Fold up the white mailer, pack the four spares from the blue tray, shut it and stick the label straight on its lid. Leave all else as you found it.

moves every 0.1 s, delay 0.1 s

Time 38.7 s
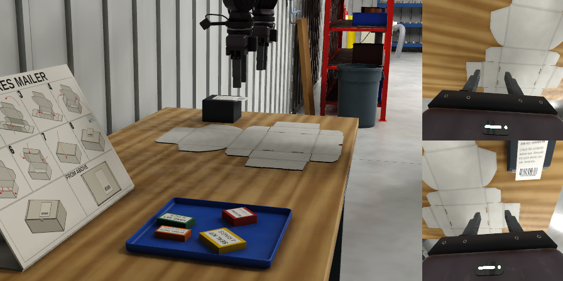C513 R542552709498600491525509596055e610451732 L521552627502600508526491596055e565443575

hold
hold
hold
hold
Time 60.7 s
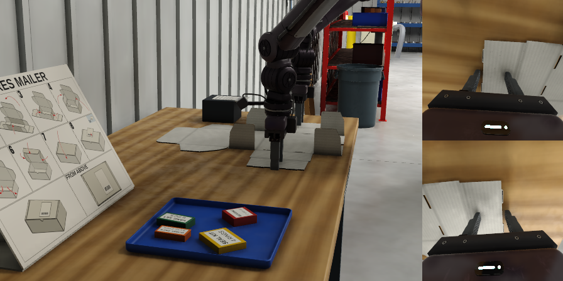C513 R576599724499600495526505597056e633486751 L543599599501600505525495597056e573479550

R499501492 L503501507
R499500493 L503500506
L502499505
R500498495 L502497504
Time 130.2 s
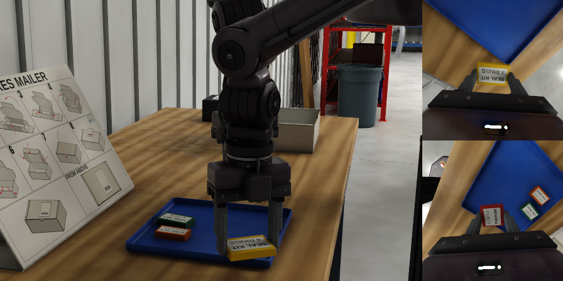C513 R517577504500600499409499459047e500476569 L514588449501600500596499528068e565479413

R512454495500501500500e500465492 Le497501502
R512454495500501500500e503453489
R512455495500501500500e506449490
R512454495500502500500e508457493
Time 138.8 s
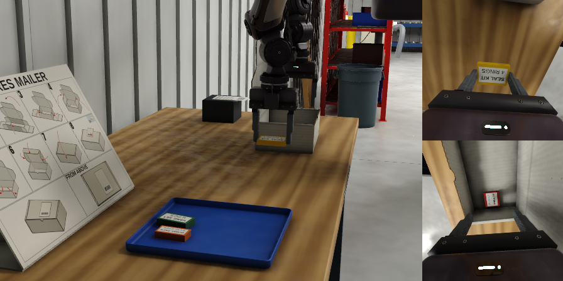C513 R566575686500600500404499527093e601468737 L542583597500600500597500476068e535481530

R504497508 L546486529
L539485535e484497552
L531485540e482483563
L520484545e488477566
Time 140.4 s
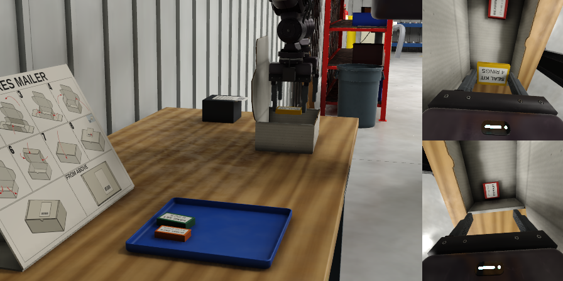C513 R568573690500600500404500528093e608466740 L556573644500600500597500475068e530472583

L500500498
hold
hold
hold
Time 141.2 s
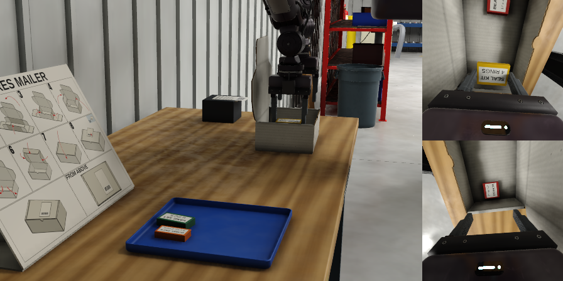C513 R568573690500600500404500528093e608466740 L556584643500600500597500475068e531477584

L501533499
L501525498e506513507
L501514498
hold
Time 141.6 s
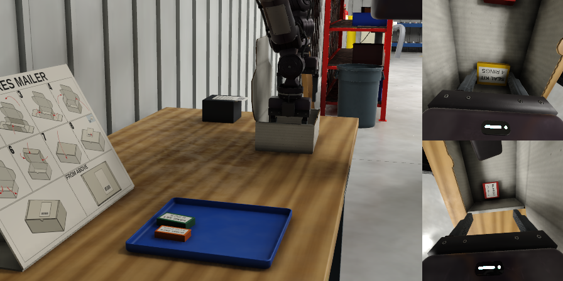C513 R568573690500600500404500528093e608466740 L556597643500600500597500475068e533486586

hold
L500500499500500500524
hold
hold
hold
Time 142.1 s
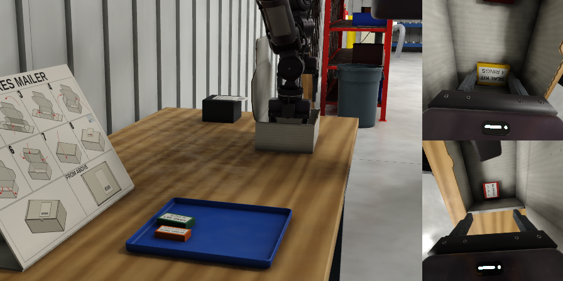C513 R568573690500600500404500528093e608466740 L556598643500600500597500474068e534486586

hold
hold
hold
hold
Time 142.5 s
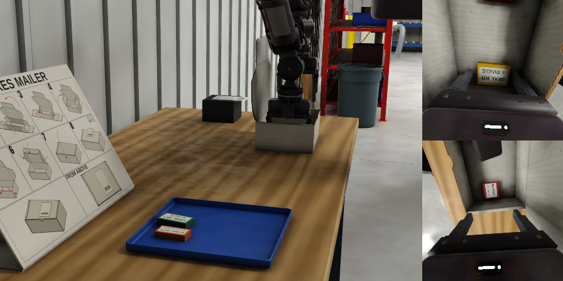C513 R568574690500600500404500528093e608466740 L556598643500600500597500475092e534486586

R501495499500501500500 L501496499
R501476499500504500500 L501480499
R501455499500506500500 L501463499
R501445498500508500500 L501455499
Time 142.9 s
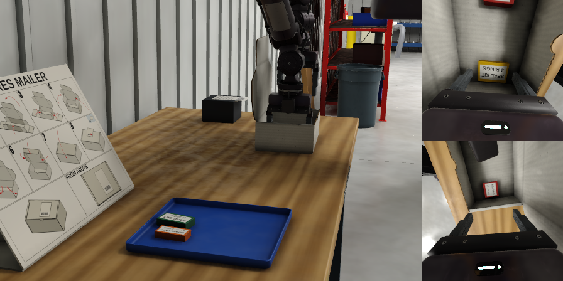C513 R568566691500600500405500531093e609465740 L556592643500600500597500475092e533484585

R501445498500508500500e511479502 L503456496500501500500e493474495
R501445499500508499500e508474499 L512466484500504500500
R499445499500508499500e507468497 L521478470500507500500
R494446496500508499500e503463494 L526490459500508500500
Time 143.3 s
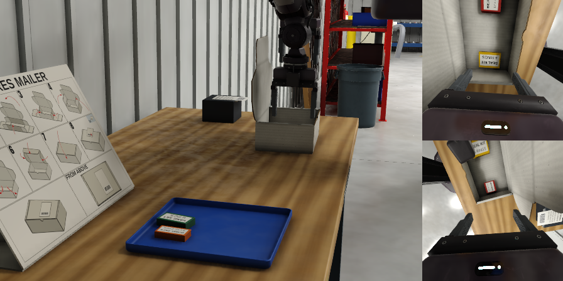C513 R568542691500600500410500543093e616455742 L559575639500600501596501471092e529473581

R488448494501508499500e496457488 L525498453500508500500
R477453492501508500500e488454481 L510502450500508500500
R466461490500509500500e480459477 L492503450500508499500
R458470488500509499500e470474477 L475503455499508499500
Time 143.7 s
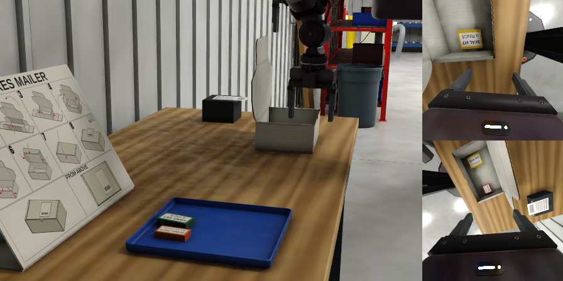C513 R560521688499600500416499554093e615437737 L566574618499600501591501459092e527471568

R453480486500508500500 L463503463499508500500
R450492486500508500500 L455502473500508500500
R451502486500508500500 L451501481500507500500
R455516487500508501500 L449501487500507500500
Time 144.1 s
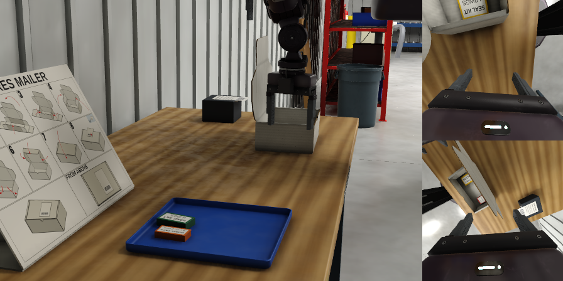C513 R538514683501600500424500565093e600429726 L548576604500600501585500448092e527466547

R461529489500508501500 L448501490500507500500e504501482
R468538492500508501500 L447500491500507501500
R474543494500508501500 L451500491500507501500
R480547495500508501500e475524485 L470500495
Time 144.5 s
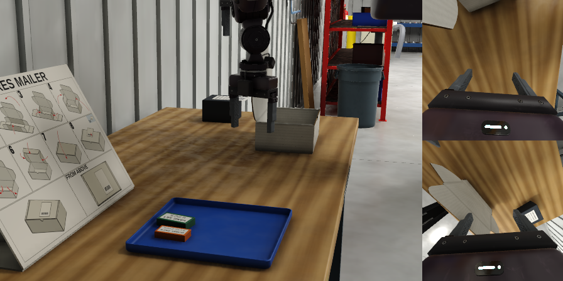C513 R521527678501600500432501574093e583434716 L524576599500600501579500439092e530464539

R485549496500508501500
R491550498500508501500
R496548500500507501500
R499530501500504501500 L501499500500501500500
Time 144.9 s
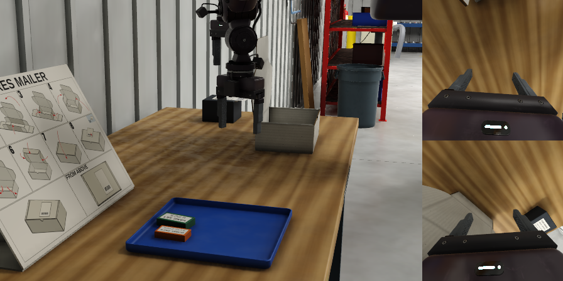C513 R514549676501600500442501581093e573446711 L519576599500600501578500437092e530464538

R501510501
hold
R502499500 L502499500
hold
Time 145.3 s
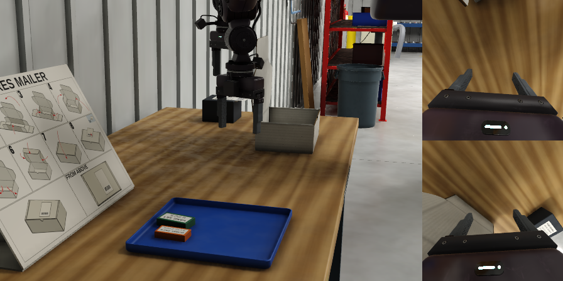C513 R514554676500600500444500583093e572451710 L519576599500600501577500437092e530464538

hold
R501500501 L501500501
L502500502
R502499501
hold
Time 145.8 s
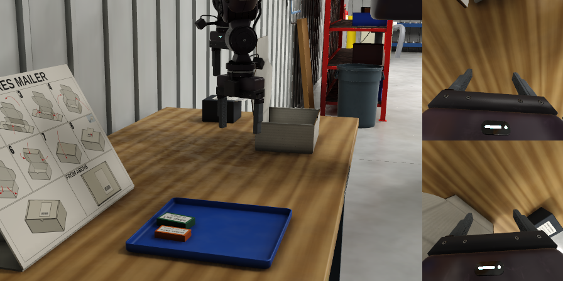C513 R514554676500600500444500583093e572451710 L519577599500600501577500437092e530464539

hold
hold
L501499500 B501502502
B503509508
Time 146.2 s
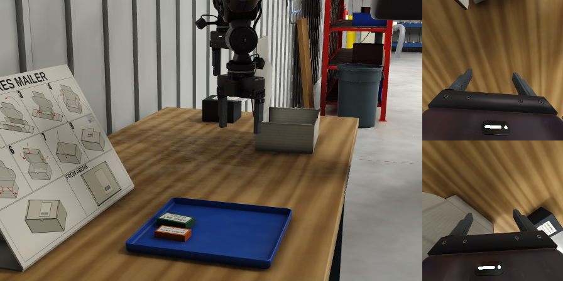C513 R514554677500600500444500583093e572451711 L519576599500600501577500437092e530464539

B506518516
B509528525
B511537534
B513545540
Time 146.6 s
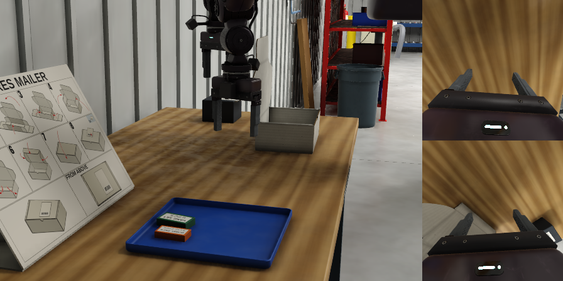C513 R505554662500600499439501579093e563451701 L515576585500600500581500441092e529464528

R501499497 B515551545
B516555549
B517558553
B517559554
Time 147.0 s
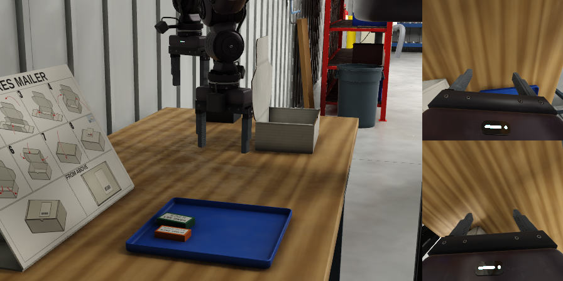C513 R486554621500600500428500569093e539451671 L507576547500600501589500454092e529464494

B516559553
B516557552
B516554549
B515549545
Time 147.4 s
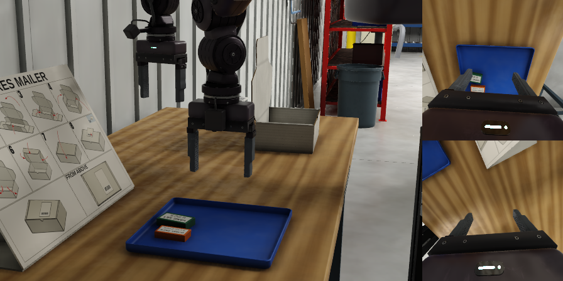C513 R473554573500600500418500557093e517450631 L506577503500600501595500469092e536464455

B513543539
B510535532
B508527524
B505517516
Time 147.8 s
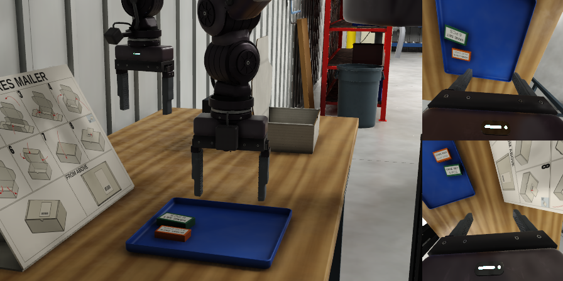C513 R468554539500600500412500547093e505450600 L509577473500600501598500480092e545464427

B503507507
hold
hold
hold
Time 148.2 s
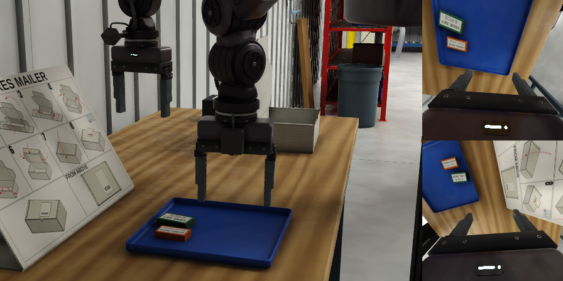C513 R468554534500600500411500545093e502450592 L510576469500600501598500482092e548464421

hold
hold
hold
hold
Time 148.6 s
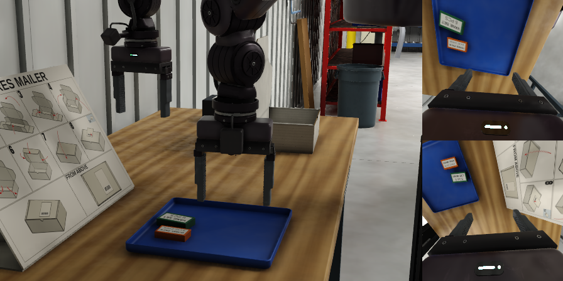C513 R468554534500600500411500545093e502451592 L510576469500600501598500482092e548464421

hold
L485504513500503500487
L470509523500506500500
L464510528499508500500
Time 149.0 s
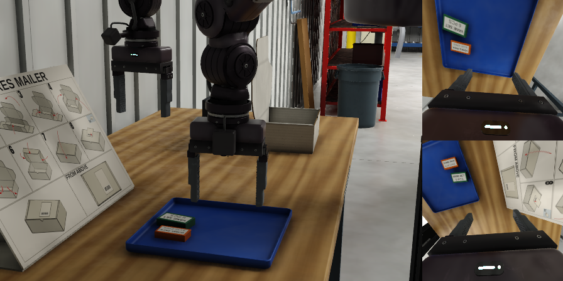C513 R468554534500600500411500545093e502451591 L505578472500600501598500479092e546465423

L464510528499508500500
L465510527500508501500
L468508524500507501500
L482504515500504501500
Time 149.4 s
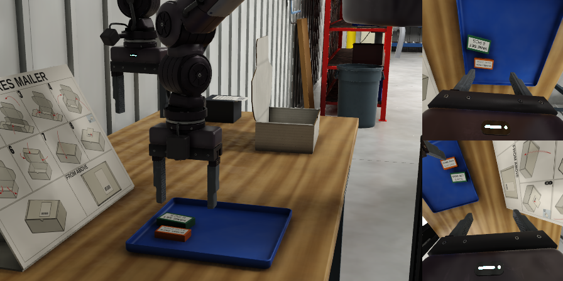C513 R467554534500600500411500545093e502451591 L489583484500600500594500467079e534470439

L495501505
hold
hold
hold
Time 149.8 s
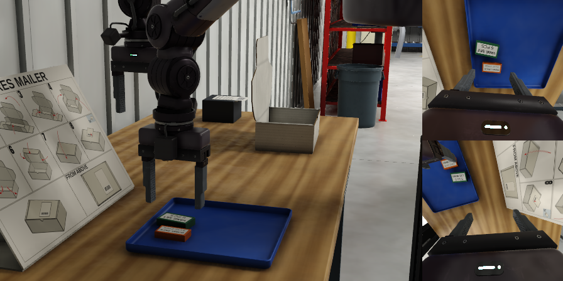C513 R468554534500600500411500545093e502451592 L486584486500600500594500465079e531472445

hold
L501499500
L501499499
hold
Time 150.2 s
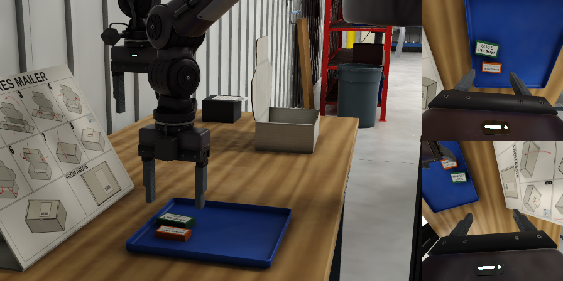C513 R468554534500600500411500545093e502451592 L486584486500600500594500465079e531472445

L502499499
hold
hold
L499519499500501500495e495510513
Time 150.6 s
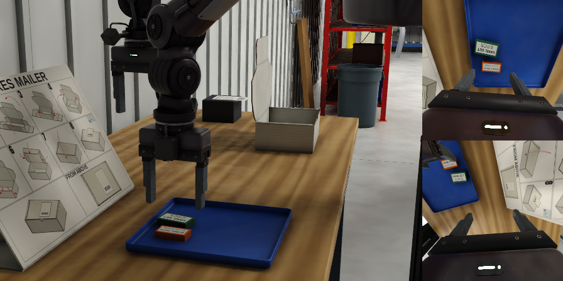C513 R468554534500600500411500545093e502451592 L486584486500600500594500465079e531472444

L498538499500502499500e495524520
L499534499e497524517
L500520499
L501507500
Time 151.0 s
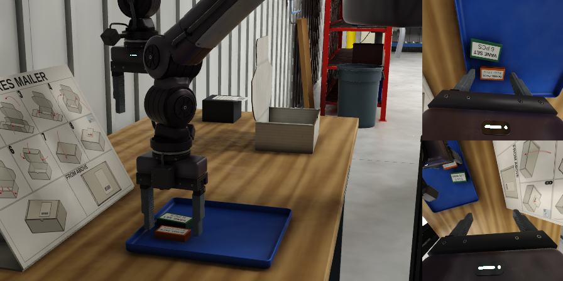C513 R467554534500600500411500545093e502451592 L485596486501600500593499463078e530478450

hold
L502499500
hold
hold
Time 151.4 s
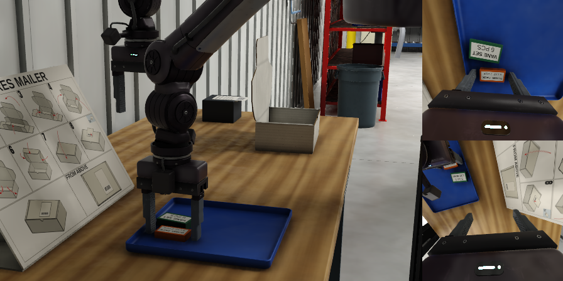C513 R468554534500600500411500545093e502451592 L485598486501600500593499463074e530480450

hold
hold
R502499500500500500465 L501499500500500501473
hold
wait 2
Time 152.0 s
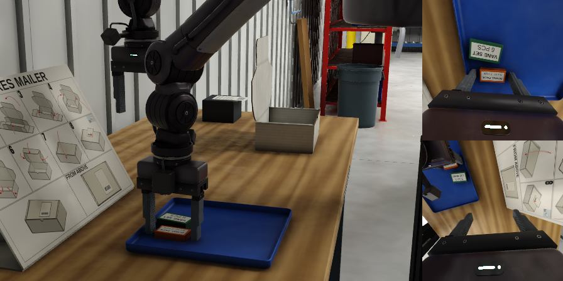C513 R468554534500600500411500545093e502451592 L485598486500600500593500463074e530480450

hold
hold
R502500499500499500500 L502496499
R504504494500492500500 L502482497500496500500
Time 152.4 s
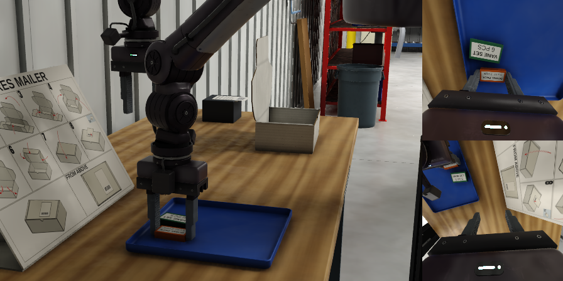C513 R468554534500600500411500545058e502451592 L485598486500600500593500463055e530480450

R507509489500485500500 L503469493500492500500
R509511486500482501500 L506470480500488500500
R509512485500482501500 L509479467500485499500
R509512485500482500500 L510484460500483499500
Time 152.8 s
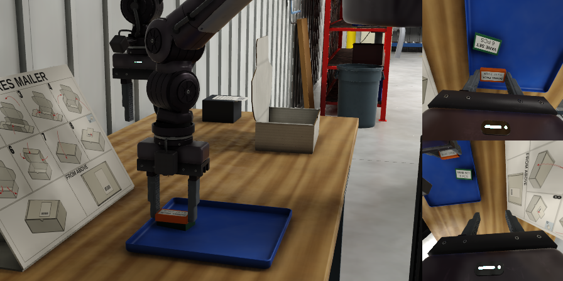C513 R470558530500600500404500527058e502452588 L486588481500600500597500474055e533474442

R509511486500482500500 L511486457500483500500
R509511487500481500500e500503481 L511487456500483500500e519491472
R509511487500481500500e500507483 L511487456500483500500e519491475
R508511487500482500500e499513486 L511486457500483500500e519493476
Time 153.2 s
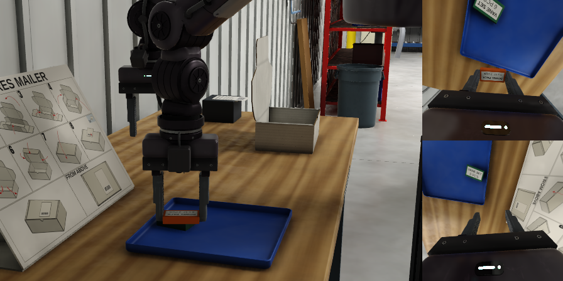C513 R473563523500600500400500499058e501453581 L490581462500600500600500500055e541469428

R508511488500482500500 L511488461500485500500e518494480
R508511487499482501500 L506492477500491500500e511497490
R508512488499482501500 L503497493
R508511488500482500500e501514486
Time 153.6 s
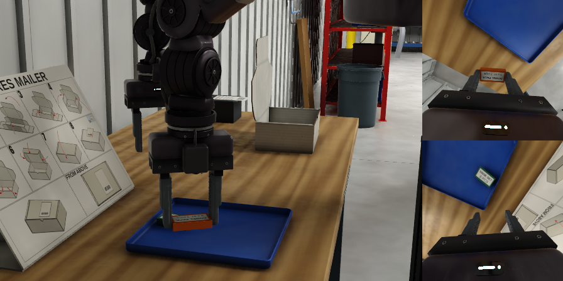C513 R476568518500600500403500474058e501457575 L493577447500600500598500521055e550466419

R508511488500482500500
R508512488500482500500 L501499502
R509511487500482500500e502512484
R509511487500482500500e503516486
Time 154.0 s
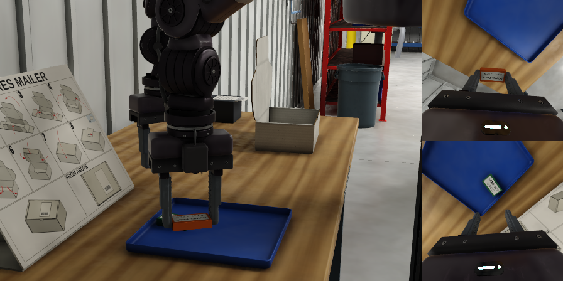C513 R479574511500600500416500445058e502461569 L493577446500600500598500521055e550466419

R508511487499482500500e503512485
R508511487499482500500e505509483
R508511488500482501500e505515485
R508511488500482501500
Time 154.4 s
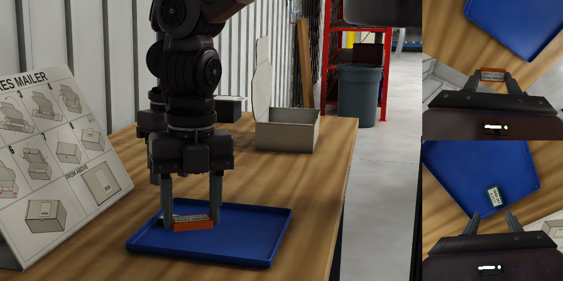C513 R483580504501600500435500424058e504466563 L494577446500600500598500521055e550466419

R508511489500483500500
R505506494500490500500
hold
R501499501
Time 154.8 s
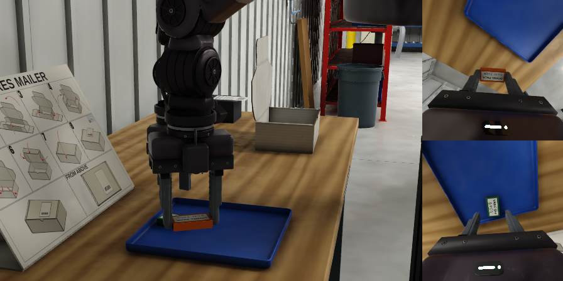C513 R486584499500600501454501411058e506470557 L494577446500600500598500521055e550466419

hold
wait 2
L501499501
hold
L501499502
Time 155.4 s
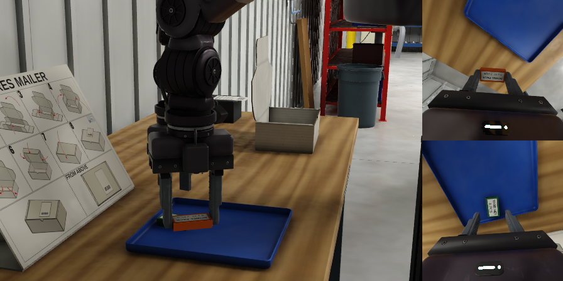C513 R486584499500600500454500411058e506470557 L494577446500600500598500521055e550466419

hold
hold
hold
R501499502499508500523
R501499502499515500500
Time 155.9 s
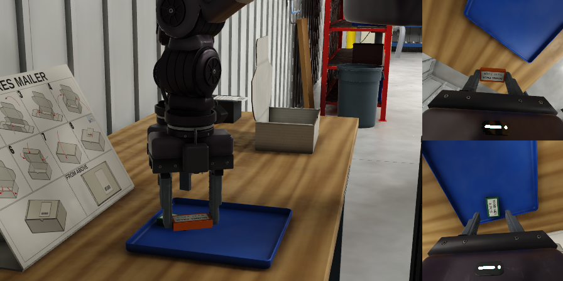C513 R486584499500600500452500412058e506470557 L494577446500600500598500521055e550466419

R501499502500518500500
R501499503500519500500
R501499502500518500500
R501499502500518500500
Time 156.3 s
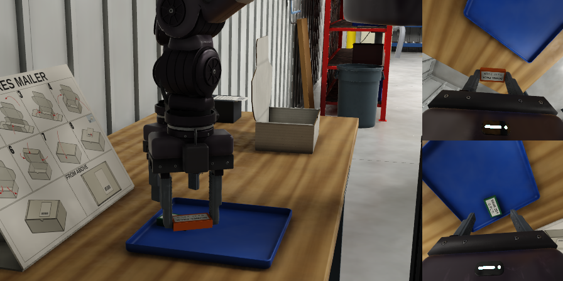C513 R486584500500600500430500429081e505473560 L494577447500600500598500521055e550466419

R501499502500518500500
R502500503500518500500
R502499502500518500500
R501499502500518500500
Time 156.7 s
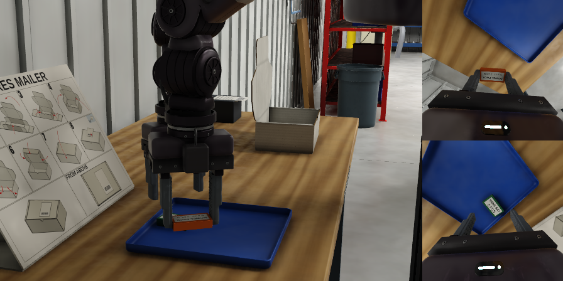C513 R486584500500600500413500451081e505475561 L494577446500600500598500521055e550466419

R501499502500518500500
R501499502500518501500
R501499502500518501500
R501499502500518500500
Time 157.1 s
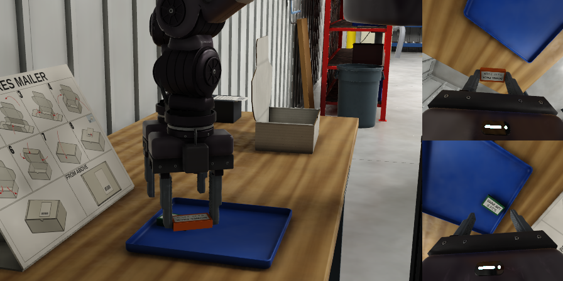C513 R486584500499600500403499477081e505478563 L494577446500600500598500521055e550466419

R501499502500518500500
R501499502500518500500
R502499502500518500500
R502500502500518500500
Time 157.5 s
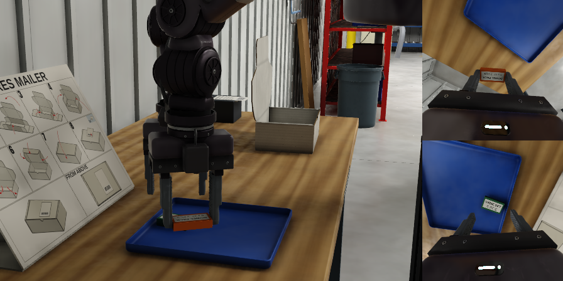C513 R486584501500600500400500502081e505480564 L494577446500600500598500521055e550466419

R501499502499518500500
R501499502500518500500
R501499502500518500500
R501499502500517500500
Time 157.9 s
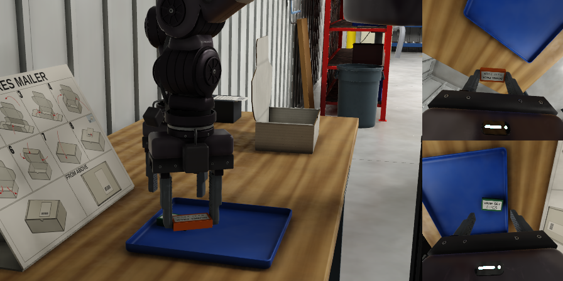C513 R486584501500600500406500533081e505483565 L494577447500600500598500521055e550466419

R501499502500510500500
hold
hold
R501499502500488500477e499493495
